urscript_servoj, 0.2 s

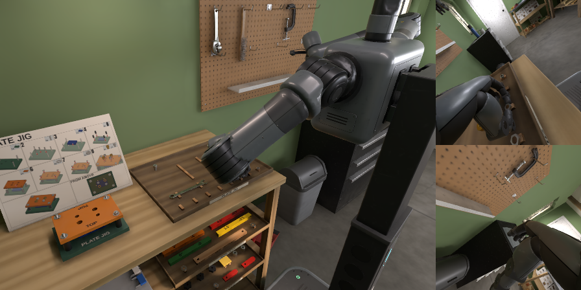R joints 50 105 -62 133 44 -97 105, 474 -470 359, -5 -36 -93, 49 -82 29, 96, tips 17 -13 122, 29 106 123, 6 107 125, -18 107 121. L joints 16 57 -55 113 73 -45 -47, 390 129 10, -1 -1 -100, -5 100 -1, 1, tips 17 -33 107, 25 -57 109, 6 -44 71, -13 -40 63. Torso joints 844. Base. Camera -226 828 687, 64 -59 -49, -67 -74 1
servoj([0.8680, 1.8299, -1.0872, 2.3284, 0.7680, -1.7003, 1.8376]) # right
rq_move(0) # right
set_thumb([0.017, -0.013, 0.122]) # right
set_index([0.029, 0.106, 0.123]) # right
set_middle([0.006, 0.107, 0.125]) # right
set_ring([-0.018, 0.107, 0.121]) # right
servoj([0.2805, 0.9947, -0.9575, 1.9718, 1.2806, -0.7864, -0.8227]) # left
rq_move(252) # left
set_thumb([0.017, -0.033, 0.107]) # left
set_index([0.025, -0.057, 0.109]) # left
set_middle([0.006, -0.044, 0.071]) # left
set_ring([-0.013, -0.040, 0.063]) # left
set_torso([0.844])
set_base([0.000, 0.000, 0.0000])

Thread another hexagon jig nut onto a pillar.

set_index([0.029, 0.106, 0.124]) # right
rq_move(255) # left
set_thumb([0.018, -0.036, 0.106]) # left
set_index([0.025, -0.054, 0.108]) # left
set_middle([0.006, -0.044, 0.068]) # left
set_ring([-0.013, -0.040, 0.060]) # left
set_base([0.000, 0.000, -0.0001])
